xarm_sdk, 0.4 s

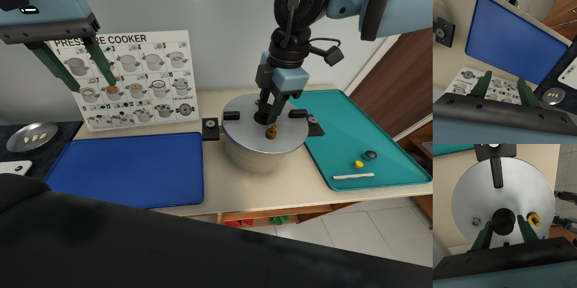R 490 -64 173, 0 0 -100, -94 -34 0, 52. L 397 298 271, 0 0 -100, -46 89 0, 56. Base. Camera 178 13 422, 59 11 -80, 18 -98 0
right.set_servo_cartesian([489.6, -63.8, 173.2, -180.0, -0.2, -70.0])
right.set_gripper_position(404)
left.set_servo_cartesian([397.0, 297.6, 270.9, 179.8, 0.1, -152.8])
left.set_gripper_position(430)
base.move(0.0, 0.0, 0.0)

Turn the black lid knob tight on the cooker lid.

right.set_servo_cartesian([491.9, -63.2, 174.6, -179.9, -0.2, -16.9])
left.set_servo_cartesian([397.5, 297.2, 270.8, 179.8, 0.1, -152.8])
base.move(0.1, -0.1, 0.0)
